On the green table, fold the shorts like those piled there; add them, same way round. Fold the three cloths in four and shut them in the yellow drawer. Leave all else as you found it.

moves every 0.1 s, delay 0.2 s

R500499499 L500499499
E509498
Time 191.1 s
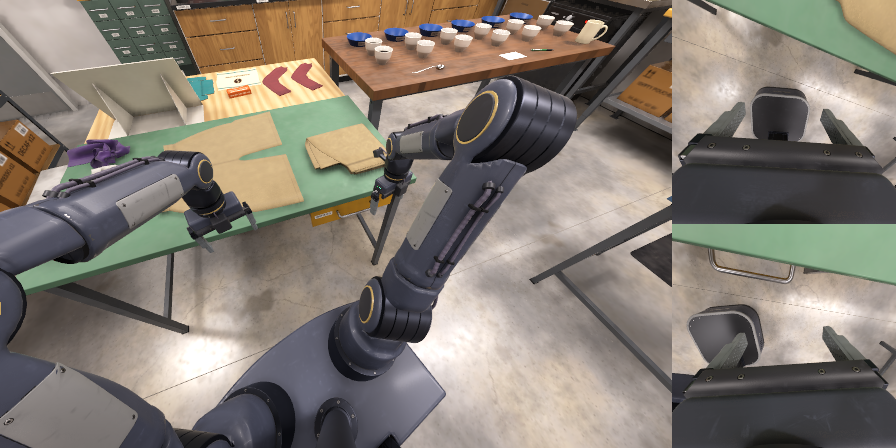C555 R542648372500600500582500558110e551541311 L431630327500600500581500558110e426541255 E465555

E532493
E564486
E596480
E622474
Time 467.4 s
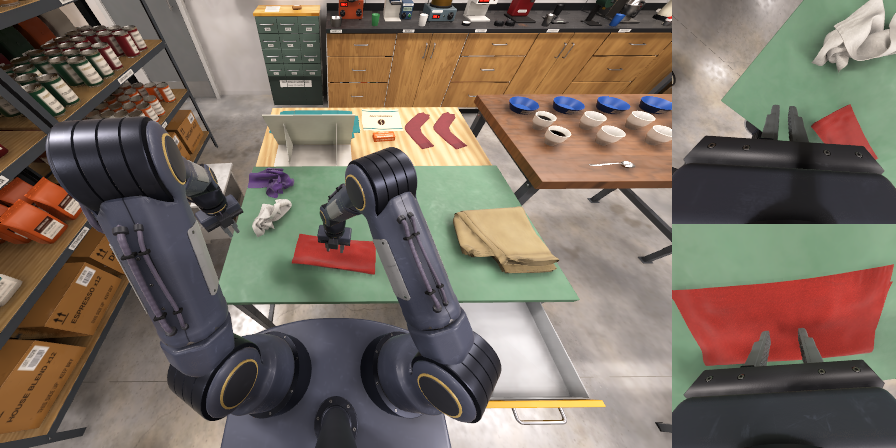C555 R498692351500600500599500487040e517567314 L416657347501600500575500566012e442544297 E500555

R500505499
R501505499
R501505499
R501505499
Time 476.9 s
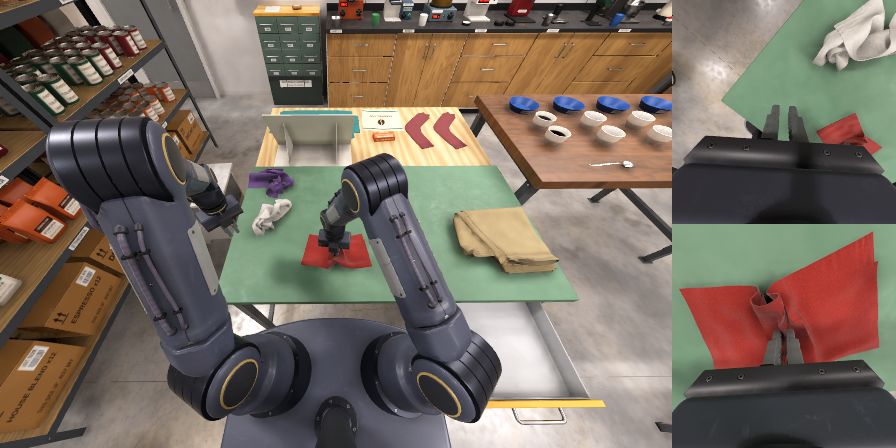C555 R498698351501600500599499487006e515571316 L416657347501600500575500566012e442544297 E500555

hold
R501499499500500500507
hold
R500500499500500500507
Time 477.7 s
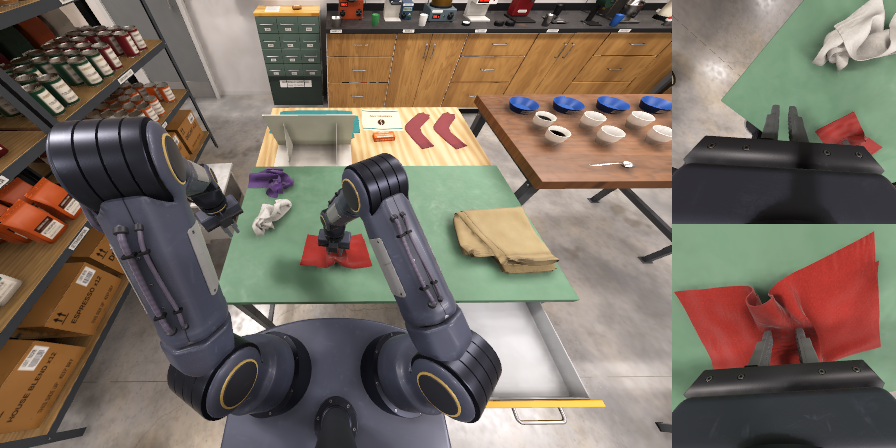C555 R498698351500600500599500487033e516571316 L416657347501600500575500566012e442544297 E500555

hold
hold
hold
R501490499
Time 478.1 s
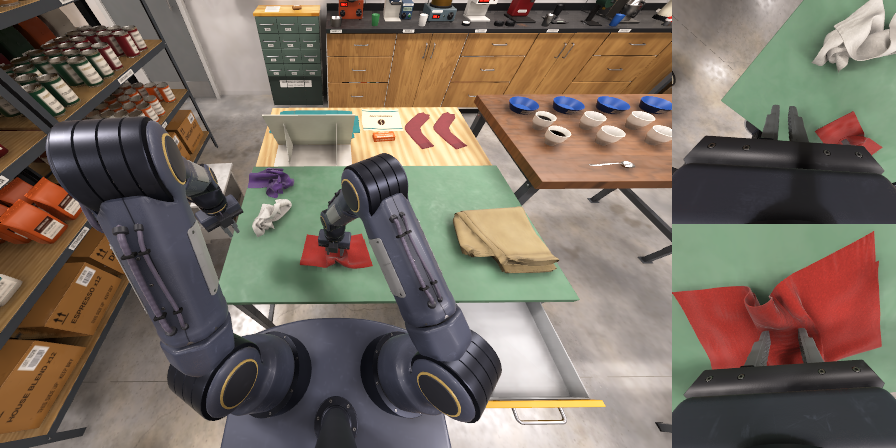C555 R498698351500600500599500487040e516571316 L416657347501600500575500566012e442544297 E500555

R502482499
R506479498
R512481497
R522483495
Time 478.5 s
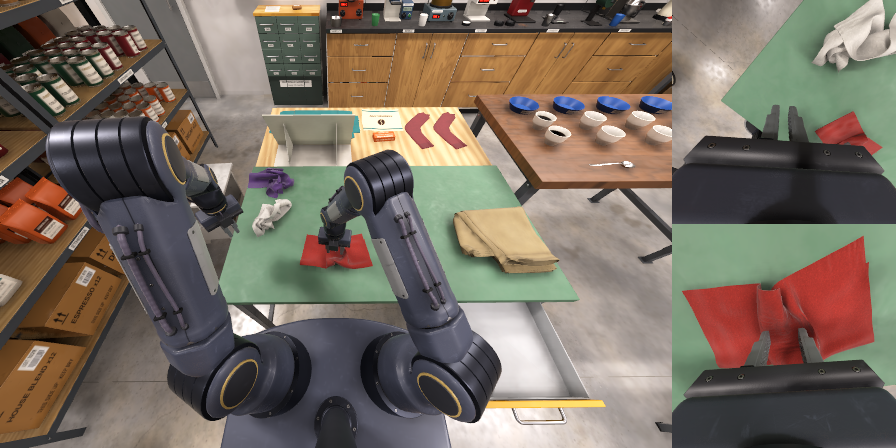C555 R499692351500600500599500487040e518567314 L416657347501600500575500566012e442544297 E500555

R530486493
R534486493
R534486493
R533486492
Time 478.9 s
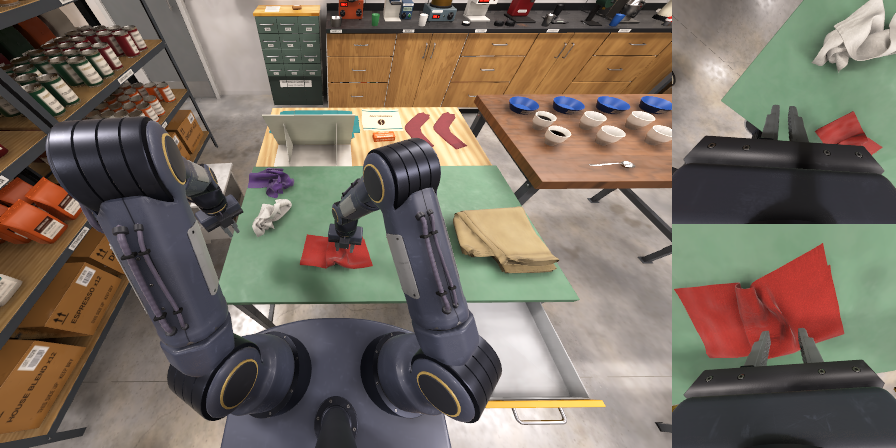C555 R509686349500600500599500487040e524561312 L416657347501600500575500566012e442544297 E500555

R532487493
R520492495
hold
hold
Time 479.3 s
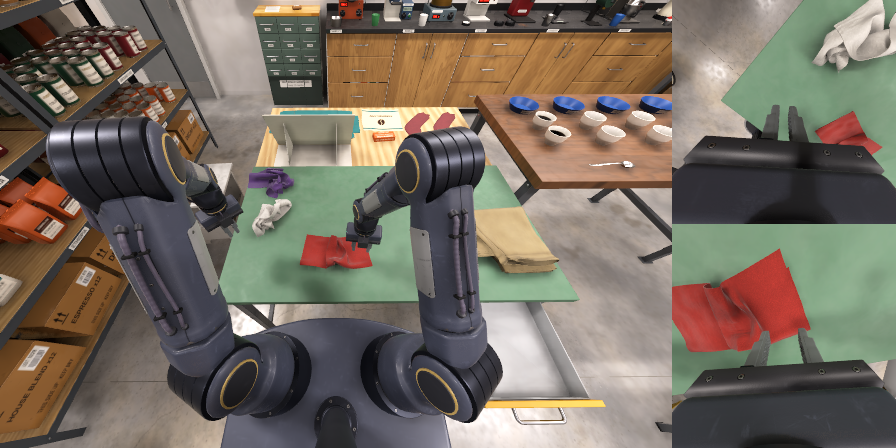C555 R523681346500600500599500487040e534554310 L415657347501600500575500566012e441544297 E500555

hold
R504507505500494501500
R508515510500488503496
R509519511500486503500
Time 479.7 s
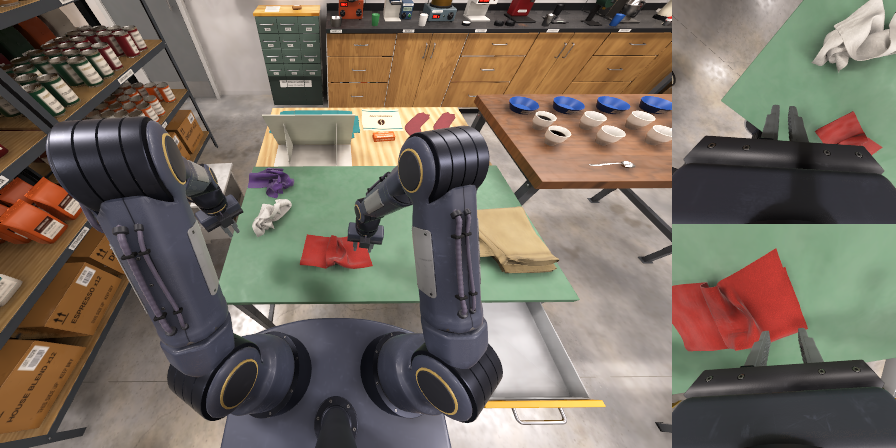C555 R523681346500600500599500488040e535554309 L416657348501600500575500566012e442544297 E500555

R508518511500486502495
R508518511500486502500
R508517510500487503500
R505510506500492502500
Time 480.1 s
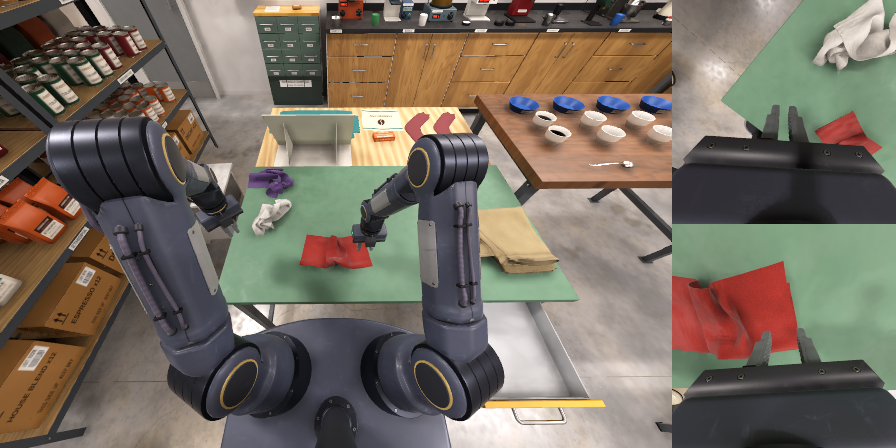C555 R527689352497600499599504509035e542560317 L416657347501600500575500566012e441544297 E500555

hold
R500499499
hold
hold
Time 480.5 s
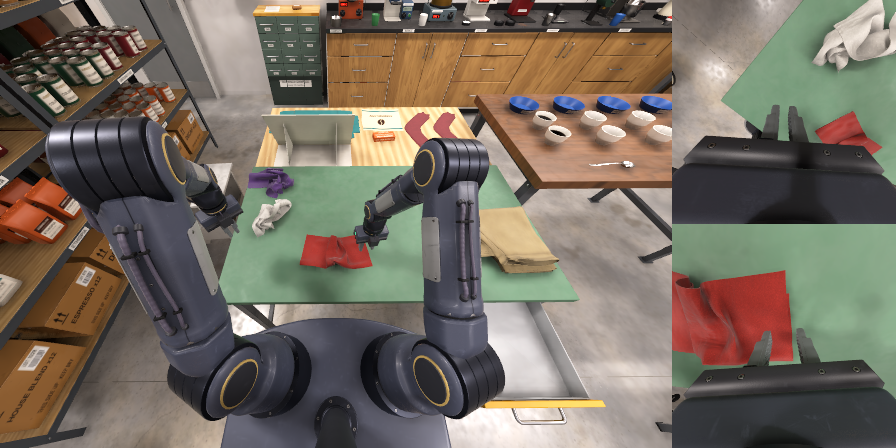C555 R528693354494600498598506519035e546565321 L416657347500600500575500566012e441544297 E500555

hold
R500501499
R500503499500499500500
R501505499
R501505499
R500505499501500500500
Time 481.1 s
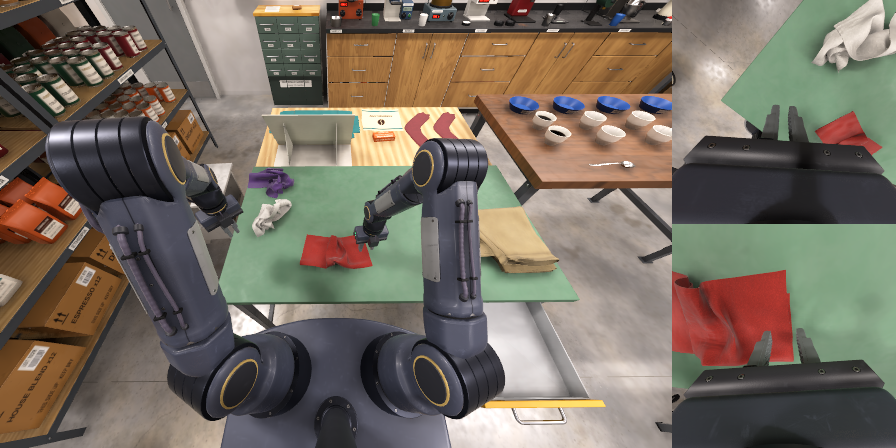C555 R528694354495600498598506520035e546566321 L416657347500600500575500566012e441544297 E500555

R500505499
R500504499
R500503499
R500503499
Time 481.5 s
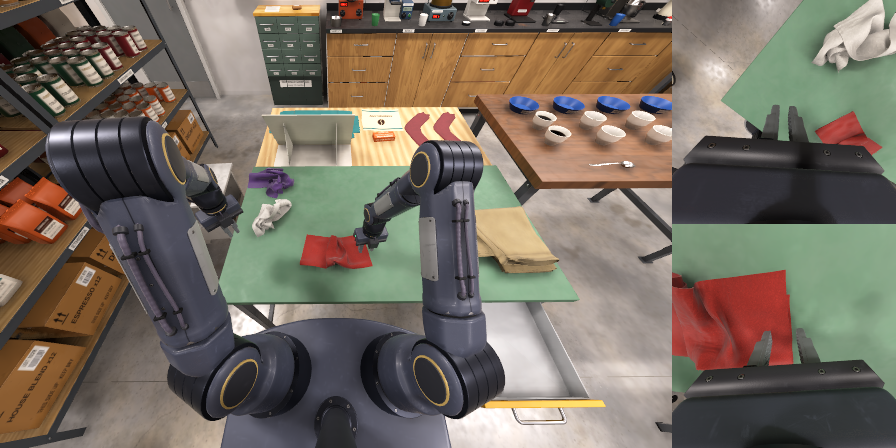C555 R528697354495600499598505520035e545568323 L416657347500600500575500566012e441544297 E500555

R500504499
R501504499
R501503499
R500502500
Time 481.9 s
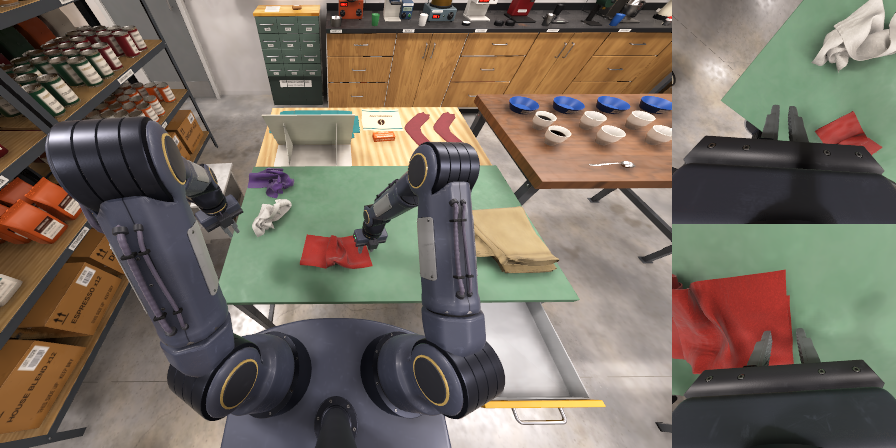C555 R528698354495600499598505520035e545569323 L416657347500600500575500566012e441544297 E500555

R500499499
hold
hold
hold
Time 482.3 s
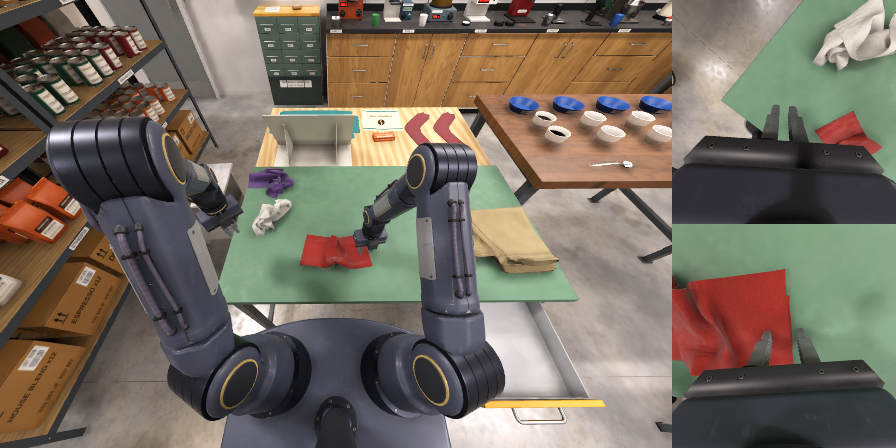C555 R528699354495600499598505520035e545569324 L416657347500600500575500566012e441544297 E500555

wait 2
R500500500
R500502500
R501503499
R501504499
hold
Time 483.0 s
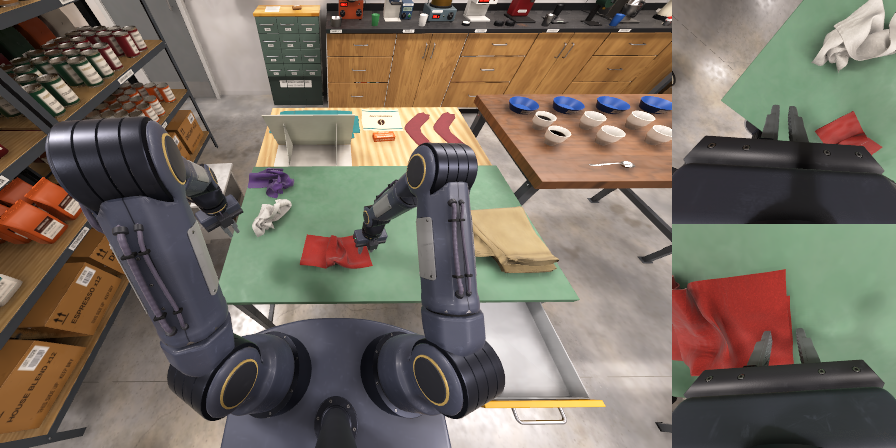C555 R528699354495600499598505520035e545569324 L416657348501600500575500566012e441544297 E500555

R500503499
hold
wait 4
R501503499500500500500
hold
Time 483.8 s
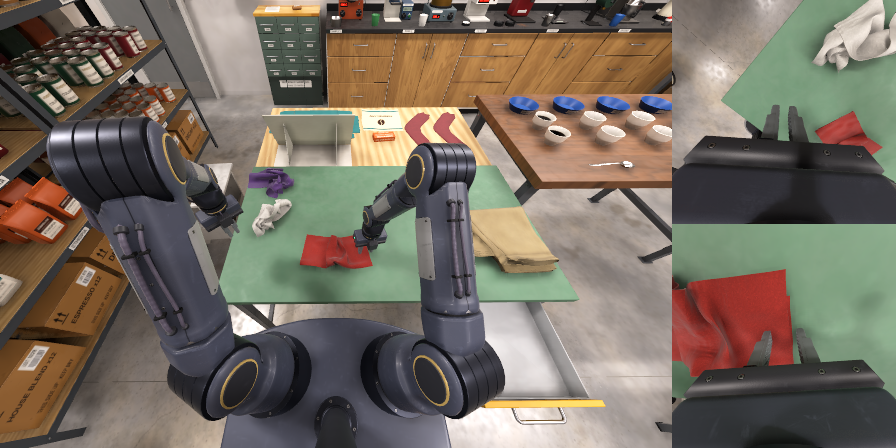C555 R528699354495600499598505520035e544569324 L416657348500600500575500566012e441544297 E500555

R501503499500500500500
hold
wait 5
R500503499500500500496
R499503499
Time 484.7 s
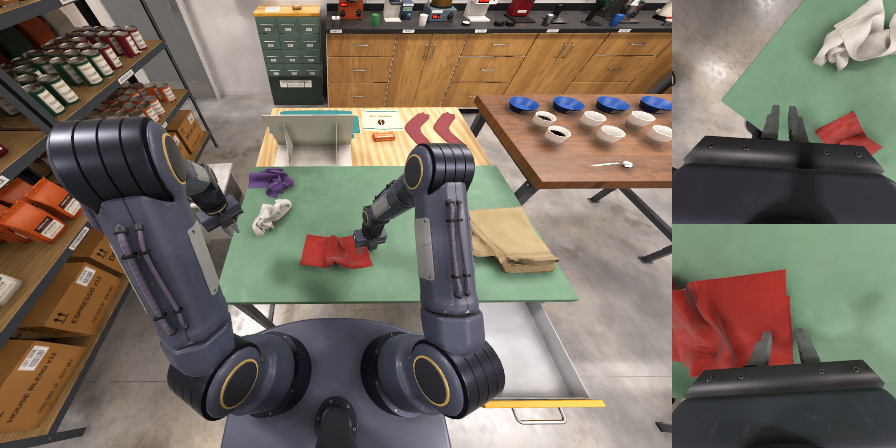C555 R528699354496600499598504520035e544569324 L416657348501600500575500566012e441544297 E500555

R499503499500500501492
R498503499
R497503498500500501489
R496503498
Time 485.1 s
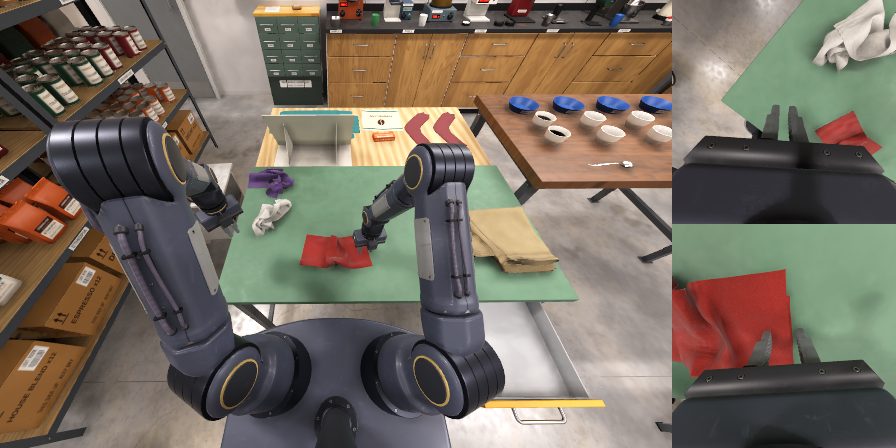C555 R528699354496600499598504520028e544569324 L415657348500600500575500566012e441544297 E500555

R498503498500500500497
R497503498
R498503498500500501496
R498503498
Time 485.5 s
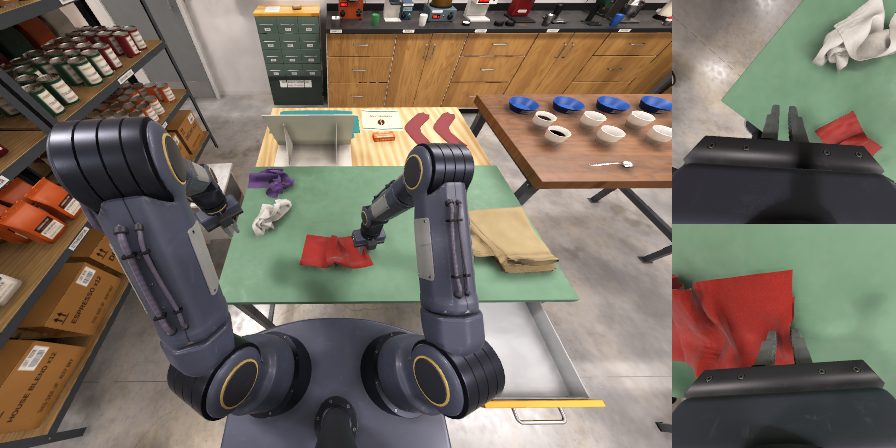C555 R527699354495600499598505520021e544569324 L416657348500600500575500566012e441544297 E500555

R499503498
hold
hold
hold
R500503498500500500496
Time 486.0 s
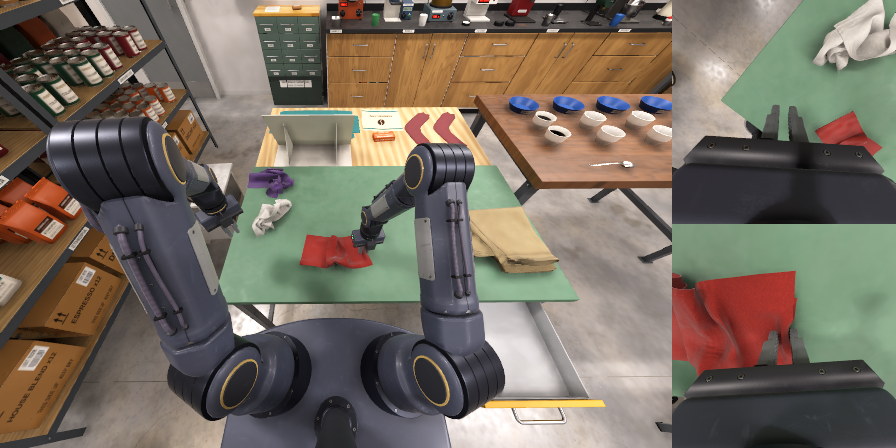C555 R526699354494600499598506520017e544569324 L416657348500600500575500566012e441544297 E500555

R499503498500500501500
R498502498499500502492
R497502498
R497503498500500502491
R498503498500500502497
